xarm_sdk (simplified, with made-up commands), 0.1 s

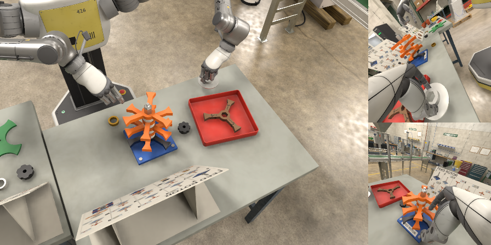R 551 22 226, -5 36 -93, 96 27 6, 35, tips 13 15 134, 16 85 136, 7 47 80, -11 44 71. L 502 432 76, 0 0 -100, -31 95 0, 24, tips 14 -21 134, 16 -75 135, 7 -47 72, -11 -45 63. Base. Camera 1185 -100 997, -47 30 -83, 46 89 6
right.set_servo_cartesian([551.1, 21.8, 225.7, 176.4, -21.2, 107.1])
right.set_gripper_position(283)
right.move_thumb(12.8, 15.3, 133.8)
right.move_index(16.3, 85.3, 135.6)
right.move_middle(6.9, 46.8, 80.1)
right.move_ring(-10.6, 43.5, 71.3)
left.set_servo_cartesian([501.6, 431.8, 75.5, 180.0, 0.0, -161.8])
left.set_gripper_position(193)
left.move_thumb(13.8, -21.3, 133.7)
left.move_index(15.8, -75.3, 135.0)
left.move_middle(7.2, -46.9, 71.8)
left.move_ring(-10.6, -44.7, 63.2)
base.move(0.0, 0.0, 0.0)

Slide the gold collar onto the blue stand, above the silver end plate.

right.set_servo_cartesian([524.8, 8.3, 202.0, 176.5, -15.8, 114.6])
right.set_gripper_position(281)
right.move_thumb(13.2, 15.0, 133.9)
right.move_index(16.6, 85.3, 135.6)
right.move_middle(7.0, 46.8, 79.5)
right.move_ring(-10.6, 43.5, 71.2)
left.set_servo_cartesian([517.0, 396.6, 109.1, 180.0, -0.1, -157.0])
left.set_gripper_position(75)
left.move_thumb(14.8, -43.2, 128.6)
left.move_index(18.9, -54.4, 129.2)
left.move_middle(7.2, -47.4, 68.8)
left.move_ring(-10.6, -45.2, 61.3)
base.move(-0.1, 0.1, 0.0)
